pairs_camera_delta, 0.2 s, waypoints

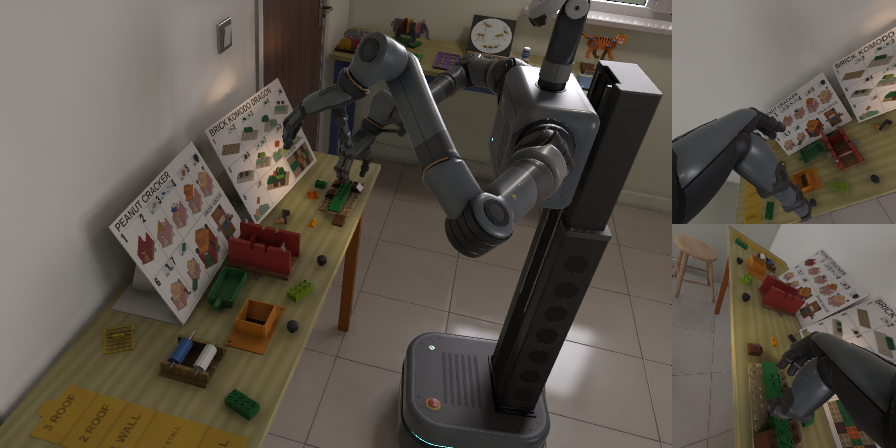R 53 -143 1687, -7 81 59, -82 29 -50, 45, tips 16 16 123, 26 78 125, 6 78 125, -13 40 67. L -34 -172 1171, -7 81 59, 99 12 -5, 96, tips 17 13 122, 29 -106 123, 6 -107 125, -18 -107 121. Camera 977, 7 -81 -59

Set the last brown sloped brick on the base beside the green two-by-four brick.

R: position x=-15 y=+25 z=-28 rotation rx=-1.3 ry=+13.4 rz=+10.1 grip=-1 thumb thumb_x=+0 thumb_y=+0 thumb_z=+0 index index_x=+0 index_y=+0 index_z=+0 middle middle_x=+0 middle_y=+0 middle_z=+0 ring ring_x=+0 ring_y=+0 ring_z=+0 | L: position x=+0 y=+0 z=+0
